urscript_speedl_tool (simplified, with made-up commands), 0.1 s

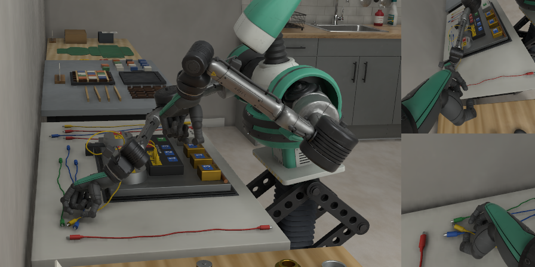R -293 669 1433, -21 84 -50, -92 0 39, 11, tips 17 28 107, 17 66 108, 6 43 74, -10 40 66, -22 39 60. L -6 418 1287, 17 98 -13, 53 -20 -82, 11, tips 17 -28 107, 17 -66 108, 6 -43 74, -10 -40 66, -21 -39 59. Base. Camera 680, 1 29 96, 100 -4 0

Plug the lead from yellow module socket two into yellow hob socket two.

right: speedl(in_tool([-0.008, 0.007, 0.028, -0.16, -0.06, 0.18]), a=5)
right: rq_move(225)
right: set_thumb([0.000, 0.000, 0.000])
right: set_index([0.000, 0.000, 0.000])
right: set_middle([0.000, 0.000, 0.000])
right: set_ring([0.000, 0.000, 0.000])
right: set_little([0.000, 0.000, 0.000])
left: speedl(in_tool([0.000, 0.000, 0.000, 0.00, 0.00, 0.00]), a=5)
left: rq_move(224)
left: set_thumb([0.000, 0.000, 0.000])
left: set_index([0.000, 0.000, 0.000])
left: set_middle([0.000, 0.000, 0.000])
left: set_ring([0.000, 0.000, 0.000])
left: set_little([0.000, 0.000, 0.000])
set_base([0.000, 0.000, 0.00])
